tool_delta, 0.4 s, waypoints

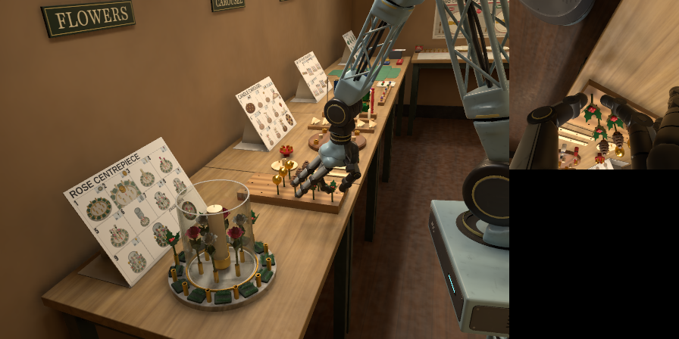R 213 580 1114, -3 98 21, -99 -1 -10, 22, tips 0 -24 176, 30 124 157, 0 21 178, -30 122 159. Camera 692, -3 41 91, 100 7 0

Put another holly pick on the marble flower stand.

R466495563500501499501t500500500i500500500m500500500r500504497
